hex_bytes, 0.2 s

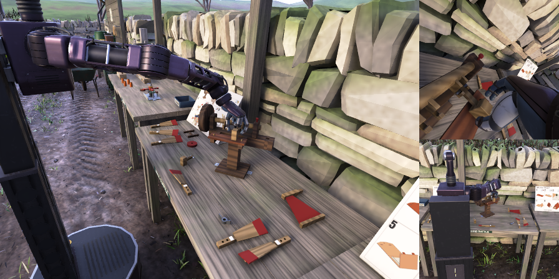R 114 374 851, -1 100 -7, 94 -1 -35, 42, tips 13 12 104, 20 66 105, 5 66 106, -8 35 53, -18 33 49. Base. Camera 617, 1 44 90, 100 -3 0

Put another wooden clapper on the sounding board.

8008008008008008007B48008008008008008008008008008017F580D800800800800800800
